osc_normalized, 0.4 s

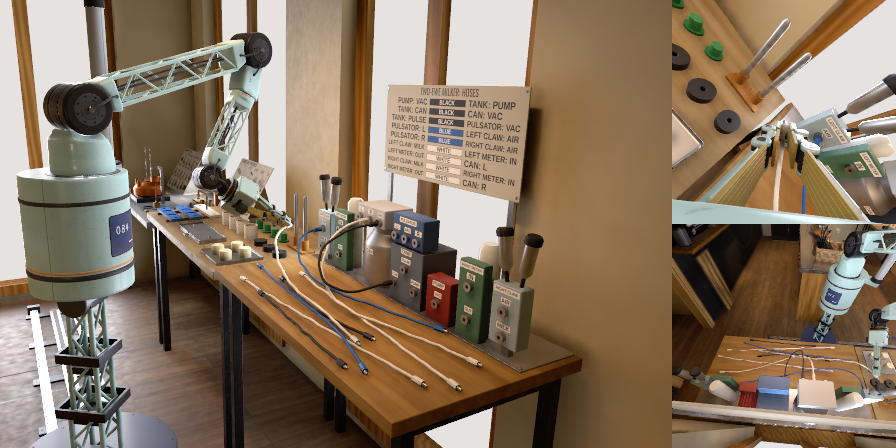R 494 522 143, 68 50 -54, 72 -31 62, 13. Base. Camera 948 -1480 639, -12 96 -24, 99 13 2

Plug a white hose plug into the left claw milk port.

[0.129, -0.041, -0.098, -0.106, -0.140, -0.413, 1.00, 0.000, 0.000, 0.000]
